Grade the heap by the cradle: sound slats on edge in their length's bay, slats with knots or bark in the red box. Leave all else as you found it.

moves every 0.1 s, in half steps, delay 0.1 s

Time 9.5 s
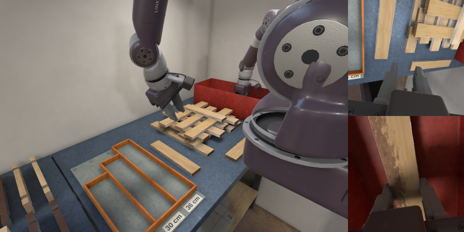C526 R594611487500600499571501570046e598502440 L501567374533588534562452562028e505454330

R499514497
R499504497
hold
hold
R499498497
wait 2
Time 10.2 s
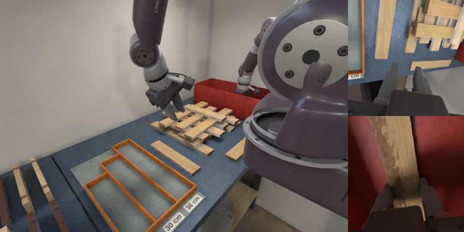C526 R594617487500600500571500570046e598507441 L501567374533588534562452562028e505454330

R498496496
hold
hold
hold
R499498497500500500517
hold
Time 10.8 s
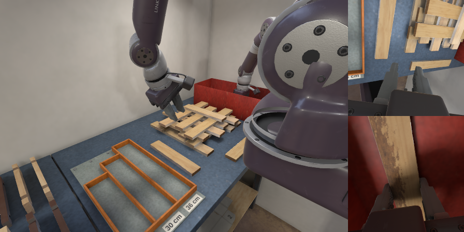C526 R593616487500600500571500570046e598507441 L501567374533588534562452562028e505454330

hold
hold
R502490497
R502478497
R499454497
R499424497
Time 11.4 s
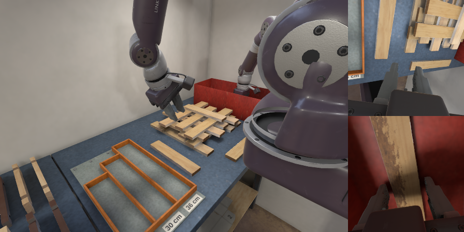C526 R593615487500600500571500570063e598505440 L501567374533588534562452562028e505454330

R499394497
R501376496
R492376490
R477390480
R452414464
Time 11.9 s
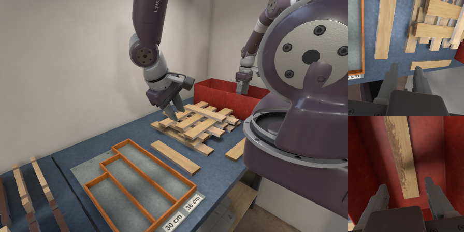C526 R593590486500600501571500570063e598484436 L501567374533588534562452562028e505454330

R426448445
R405474430498498499500
R393490423
R388502419
R390512420
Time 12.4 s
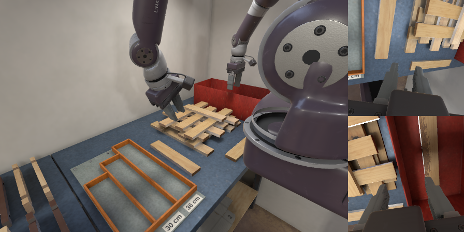C526 R574577473501600501571499571063e587470425 L501567374533588534562452562028e505454330

R393524423499498502500
R399540424
R410550434
R427556447
R450550463
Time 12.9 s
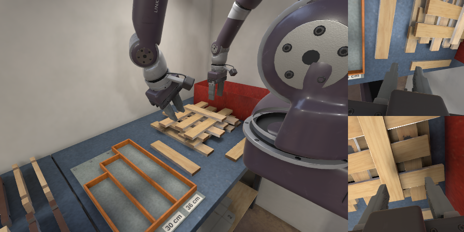C526 R547585455501600501570499571063e570472418 L501567373533588534562452562028e505454330

R475538479
R491522492
R499510497
hold
hold
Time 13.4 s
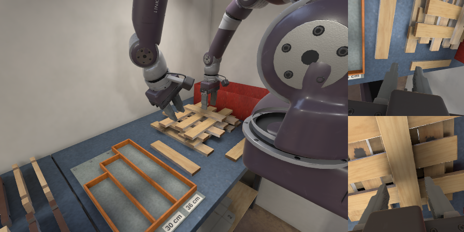C526 R540594450501600500570499571063e564479418 L501567373533588534562452562028e505454330

hold
hold
hold
R503498499
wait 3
R501500498
R498506499500498500500
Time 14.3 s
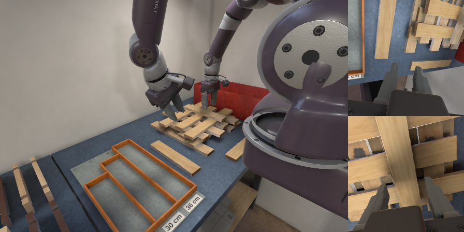C526 R541594450500600500570500572063e565479418 L501567373533588534562452562028e505454330

R498516499
R498524499
R500532500
R501536498
R502532497
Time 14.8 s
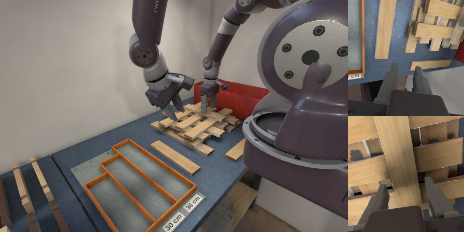C526 R540599450500600500569500572063e563483419 L501567373533588534562452562028e505454330

R501522498
hold
R501502498
hold
hold
R501498498500500500460
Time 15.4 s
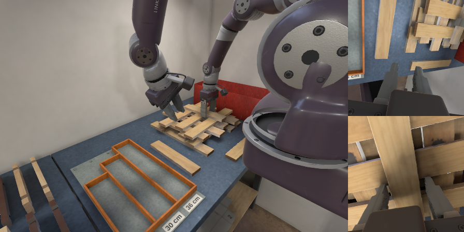C526 R540604450500600500569500572063e563487420 L501567373533588534562452562028e505454330

R501498498500500500460
R501498498500500500460
R501498498500500500490
R501488498500500500490
R501474498500500500490
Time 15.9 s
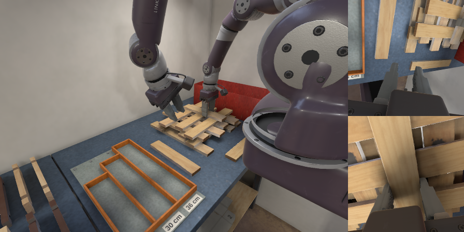C526 R540604450500600500569500572046e563487420 L501567373533588534562452562028e505454330

R502454494499500502500 L509500501502500497500
R502434482497500505500 L521500504503500495500
R505434456491500511500 L537502512507500493500
R509452417480500520500 L555502519512500489500
R512472383470500528500 L567504525516500487500
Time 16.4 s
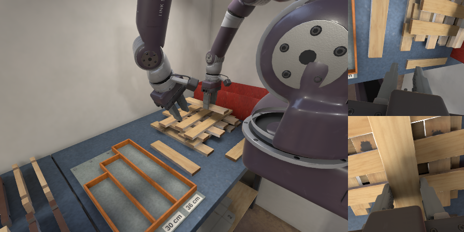C526 R541591444495600496569506572046e566477417 L506567376537585537560448561028e505455331

R514482366465500532500 L573504527517500485500
R514488358463500535500 L572504528517500485500
R513488356461500537500 L568504528515500484500
R512486357461500537500 L562510526513500487500
R514484358463500535500 L553518525511500490500
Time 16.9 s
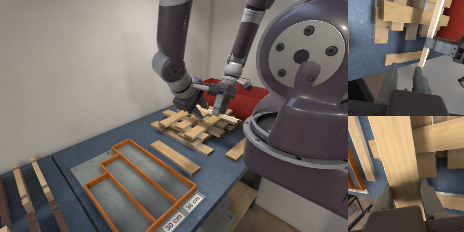C526 R544587410467589467562546564046e575471409 L524569383547574548552433553028e510460335

R513486377468500531500 L541526525
R509488410476500522500 L530528524
R505492446486500515500 L523526520
R503496473493500507500 L516518513
L508510505
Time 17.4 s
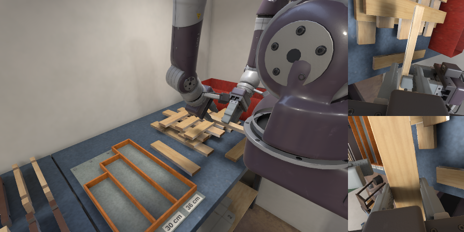C526 R546585387451571451550570551046e581475405 L532576389549571550550430550028e513468341

hold
hold
L501498498
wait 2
L508506505
L514514512
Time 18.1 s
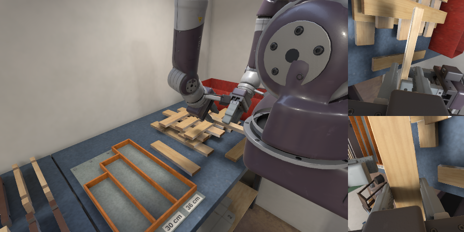C526 R546585386450571450550570551046e581475406 L533577389549571550550430550028e513469342

L518518517
L517516514
L512510508
hold
hold
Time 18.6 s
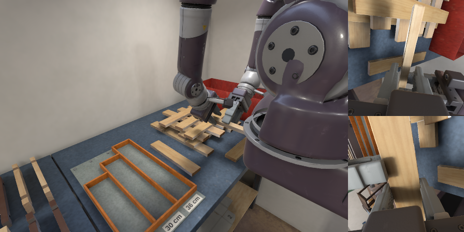C526 R546585386450571450550570551046e581475405 L537581393549571550550430550028e516473346

L499498497501500498500
hold
hold
L501498498500500500472
hold
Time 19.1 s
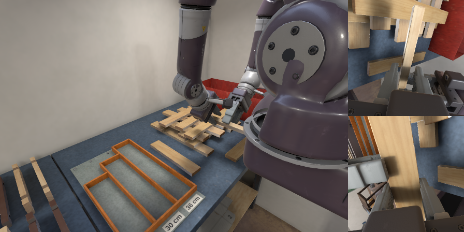C526 R546585386450571450550570551046e581475406 L537581393550571550550429550028e515473346

hold
hold
hold
hold
R499500497500500500517
hold
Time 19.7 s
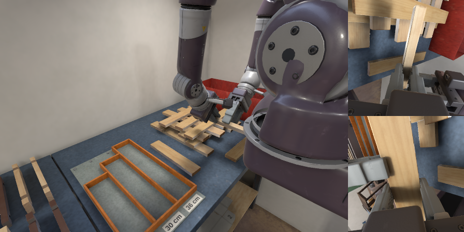C526 R546585386450571450550571551046e581475406 L537581393550571550550429550013e515473346

hold
R501498498
R504494501
R510486507
R518476517503498499500 L497496493
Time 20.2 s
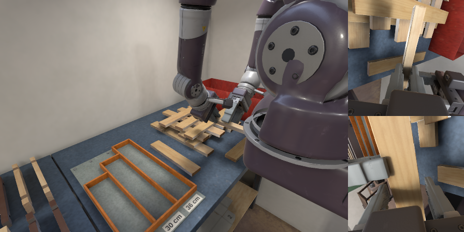C526 R546584387451571450550571550063e581475406 L537581393550571550550429550013e515473346

R522470529504492498500 L489492488499500502500
R521476538506480494500 L466492471496500507500
R515490543512468489500 L436494451490500512500
R507502548518458488500 L410500434482500517500
R500510550520452487500 L393510423477500521500
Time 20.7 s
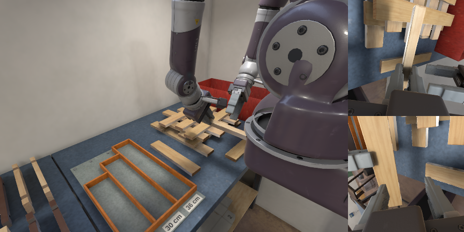C526 R551579396462576447544565563063e583470408 L528580386546576547554435553013e512470342

R499516552523448487500 L385516417475500524500
R499516552525448490500 L384518414474500526500
R499516552526448493500 L384516414474498526500
R498514554525450495500 L384516414475498527500
R497514555527450496500 L382516413474500528500
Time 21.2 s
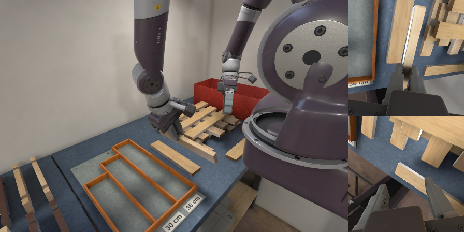C526 R551584410493589454513546588063e575471410 L498583366529591529564459565013e499465334

R497514555527450499500 L384516414472500527500
R494514556527448503500 L381516415472500527500
R493514558526448505500 L383514416474498526500
R493512558526448508500 L396518425477498523500
R493512558525450509500 L418526439481500518500
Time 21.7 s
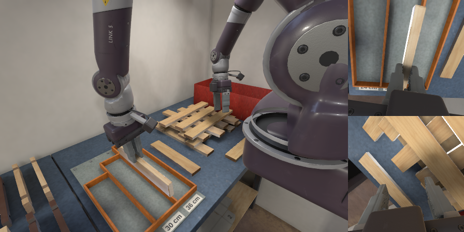C526 R549588425507597475471526592063e569473410 L468588345508599509570489571013e487465327

R493512555524450511500 L445530459486500515500
R492514557523450513500 L473526480
R492518552520454513500 L493518493
R494526542517464511500
R497530527512476508500
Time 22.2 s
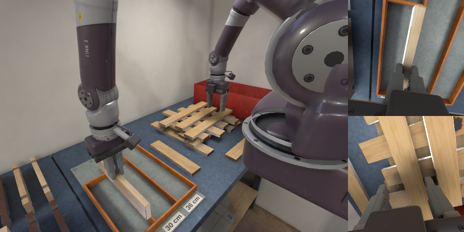C526 R547592439503600496433505574063e569475411 L458594338500600501570500571013e480471326

R500528512506488506500
R501518503
R501508498502498501500
hold
hold
